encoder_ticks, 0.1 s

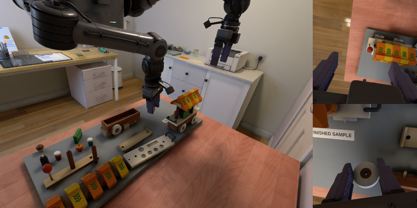R joints 77 13 -95 89 -73 -9 -30, 445 19 103, -2 16 -99, 22 -96 -16, 43. L joints 120 22 -129 72 -74 34 135, 603 238 331, 0 0 -100, 0 -100 0, 94. Torso joints 624. Base. Camera 839 -454 486, -54 67 -51, 74 66 9
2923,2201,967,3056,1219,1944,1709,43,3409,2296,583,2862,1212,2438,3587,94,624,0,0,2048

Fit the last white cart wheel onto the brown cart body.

2988,2174,876,2953,1201,2154,1727,33,3411,2295,582,2861,1209,2440,3586,94,622,0,0,2048
